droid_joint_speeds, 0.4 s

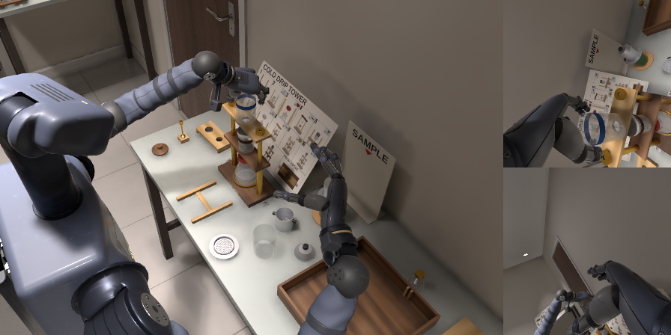R joints 28 31 -5 116 108 -51 28, 469 -98 570, -24 97 -5, 87 24 43, 96, tips 15 -12 123, 21 106 124, 4 106 125, -13 107 122, -28 104 102. L joints 44 46 -24 101 37 -82 -13, 621 365 370, 22 43 -88, -89 46 0, 69, tips 15 -4 124, 24 -88 125, 7 -88 125, -10 -41 59, -22 -41 53. Torso joints 831. Base. Camera 70 -591 1251, 35 59 -73, 86 -51 0

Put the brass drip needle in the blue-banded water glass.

[0.00, 0.00, 0.00, 0.00, 0.00, 0.00, 0.00, 0.00, 0.000, 0.000, 0.000, 0.000, 0.000, 0.000, 0.000, 0.000, 0.000, 0.000, 0.000, 0.000, 0.000, 0.000, 0.000, 0.04, 0.00, 0.00, 0.00, 0.02, -0.04, -0.01, 0.26, 0.000, 0.000, 0.000, 0.000, 0.000, 0.000, 0.000, 0.000, 0.000, 0.000, 0.001, 0.009, 0.000, 0.002, 0.009, 0.000, 0.000, 0.000, 0.000]
